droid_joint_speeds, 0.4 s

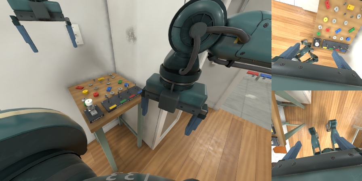R joints 111 5 -77 105 -66 98 -76, 283 56 167, 0 0 -100, 0 -100 0, 110. L joints 21 132 -2 89 131 -110 70, 273 485 319, 1 -1 -100, 95 -31 1, 110. Torso joints 255. Base. Head 31 35. Camera 105 45 380, 70 41 -58, 51 -86 0

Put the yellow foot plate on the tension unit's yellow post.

[0.00, -0.01, 0.00, 0.00, 0.00, 0.00, 0.00, 0.00, 0.01, 0.00, -0.01, 0.00, 0.00, 0.00, 0.00, 0.00, 0.000, 0.256, -0.114, 0.004, 0.00, 0.00]
